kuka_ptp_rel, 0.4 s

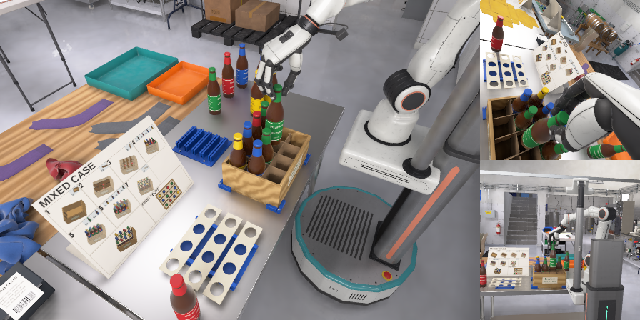R joints -29 -21 123 2 49 -36, 420 268 344, 0 1 -100, 71 70 1, 20, tips 22 47 176, 34 86 178, 8 89 177, -14 61 79, -31 59 72. Torso joints 522. Base. Camera 137 1034 859, 34 -61 -71, -88 -48 0

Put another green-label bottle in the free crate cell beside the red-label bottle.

PTP_REL {A1 0.43, A2 0.16, A3 4.44, A4 5.01, A5 -5.89, A6 -2.39}
GRIP(5.0)
